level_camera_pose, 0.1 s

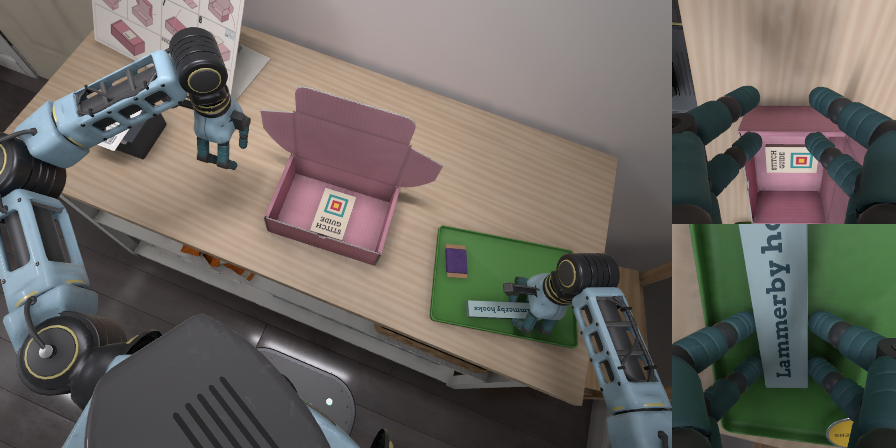R 440 842 161, 0 100 -8, 9 8 99, 32, tips 18 -25 130, 19 24 129, -19 25 130, -19 -23 130. L -163 673 421, 0 100 -1, 30 0 95, 31, tips 18 24 131, 19 -24 131, -19 -24 131, -19 24 131. Base. Camera 862, 5 92 38, 100 -6 0
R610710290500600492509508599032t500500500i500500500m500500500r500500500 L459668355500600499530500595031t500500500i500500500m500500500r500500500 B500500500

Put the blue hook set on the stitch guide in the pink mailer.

R610711290500600491509509599035t500497502i500504502m500504502r500495502 L459668355500600500530500595031
